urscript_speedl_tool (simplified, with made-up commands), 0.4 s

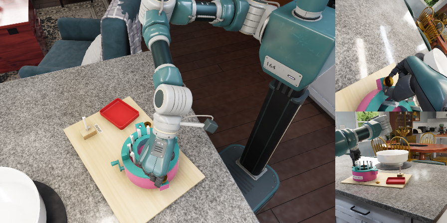R -20 613 309, -3 100 5, -36 4 -93, 13, tips 16 28 125, 15 67 126, 7 45 64, -10 42 57, -22 42 52. Base. Camera 721, 0 75 66, 100 1 0

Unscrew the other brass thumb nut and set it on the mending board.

speedl(in_tool([-0.001, 0.000, 0.001, 0.00, 0.01, 0.90]), a=5)
rq_move(203)
set_thumb([-0.003, -0.013, 0.000])
set_index([0.001, 0.014, -0.001])
set_middle([0.000, 0.000, 0.000])
set_ring([0.000, 0.000, 0.000])
set_little([0.000, 0.000, 0.000])
set_base([0.000, 0.000, 0.000])
